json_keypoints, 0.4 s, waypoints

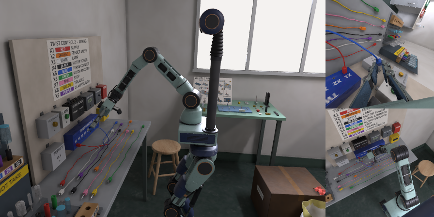R 593 181 216, 27 85 -46, -49 53 69, 15. Base. Camera 44 1430 744, 11 -95 -30, -99 -12 2
{"arm": {"points": [560.7, 79.9, 271.7, 601.2, 172.1, 204.1, 584.1, 190.6, 228.0]}, "base": [0.0, 0.0, 0.000]}

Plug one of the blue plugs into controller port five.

{"arm": {"points": [544.0, -21.9, 199.1, 600.5, 74.5, 154.2, 596.6, 83.0, 171.9]}, "base": [0.2, 0.0, 0.000]}
